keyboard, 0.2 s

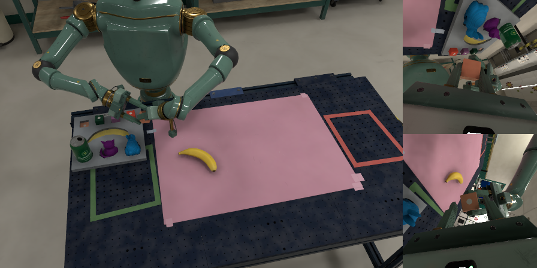R -243 992 919, 89 31 -33, 41 -87 29, 60. L -228 994 910, -69 62 37, -71 -50 -50, 35. Base. Camera 1170, -1 77 64, 100 1 0

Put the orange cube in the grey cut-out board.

R> d2 f1 s1 L> a1 x11
